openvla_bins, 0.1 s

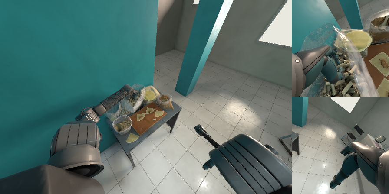R 252 212 331, 0 71 70, 94 -24 25, 96, tips 15 -12 123, 21 106 124, 4 106 125, -13 107 122. L -99 13 1005, 1 72 70, -30 67 -68, 1, tips 18 -34 106, 19 -56 108, 7 -44 69, -10 -41 62. Base. Camera 869, 0 -71 -70

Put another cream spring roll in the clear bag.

128 128 128 128 128 128 255 128 128 128 128 128 128 128 128 128 128 128 128 128 130 130 128 128 128 0 128 128 128 128 128 128 128 128 128 128 128 128 128 128 128
